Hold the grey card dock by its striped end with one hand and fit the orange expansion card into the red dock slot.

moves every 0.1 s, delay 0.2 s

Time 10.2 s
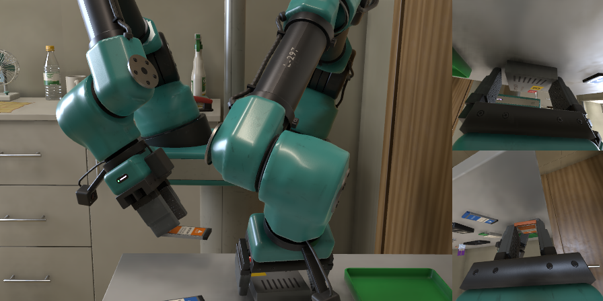C513 R482569431557582490516501599033 L518581411493586550401501484087

hold
hold
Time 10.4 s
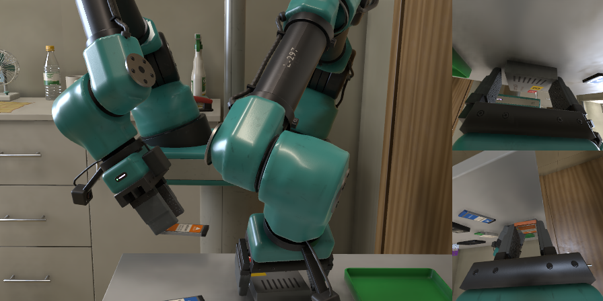C513 R481569432557582493512501599033 L518581411493586550401501484087

hold
L500500500500500500460
L500500500500500500460
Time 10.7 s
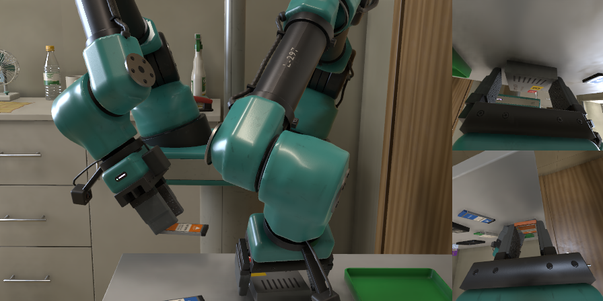C513 R481569432557582493512501599033 L518581411493586550401501484087

L500500500500500500460
L500500500500500500460
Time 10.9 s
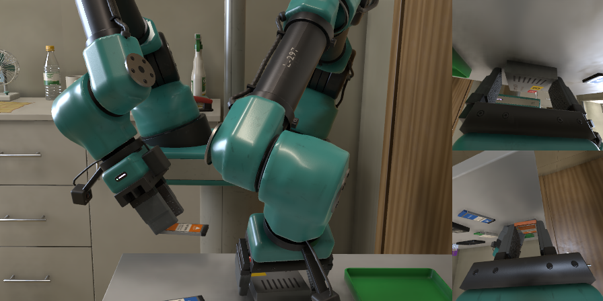C513 R481569432557582493512500599033 L518581411493586550401501484082

L500500500500500500460
L500500500500500500490
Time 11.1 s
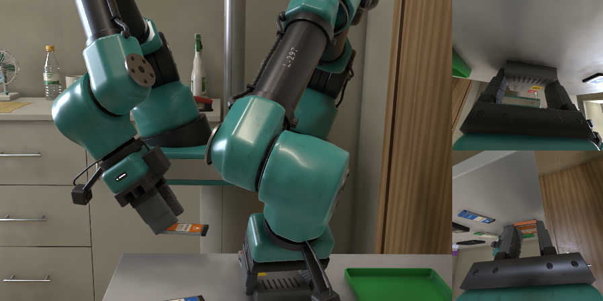C513 R481569432557582493512500599033 L518581411493586550401501484070

L500500500500500500490
L500500500500500500490
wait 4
R507500499 L500491500
R513500498 L500482500500501500500
R514499499 L497478500500507500500
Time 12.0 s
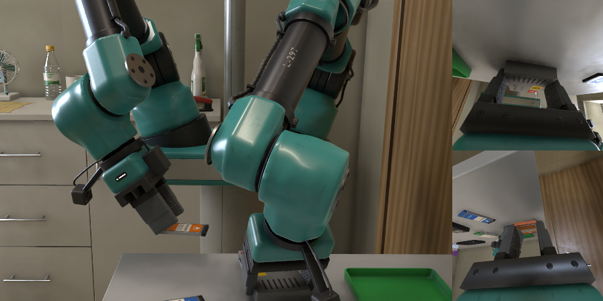C513 R481569432557582493512500599033 L518581411493586550401501484069

R511500499 L493480500500512500500
R506500499 L491485499500514501500
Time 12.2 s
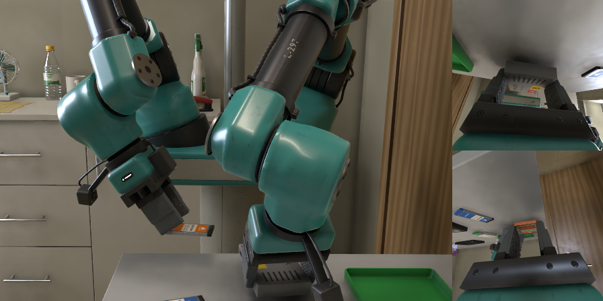C513 R484569432557582493512500599033 L518577411493587549401501485069

L491492499500514501500
L493496500500511501500
